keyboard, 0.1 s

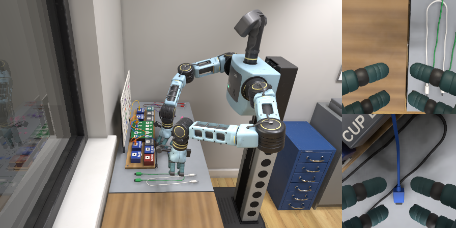R 5 825 1124, -1 100 1, 59 0 80, 23, tips 19 -20 109, 19 19 109, -19 19 109, -19 -20 109. L 40 718 798, -12 99 -1, -6 0 100, 20, tips 19 18 109, 19 -18 109, -19 -18 109, -19 18 109. Base. Camera 854, 2 48 88, 100 -4 0

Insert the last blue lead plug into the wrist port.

R> a1 f3 i2 j2
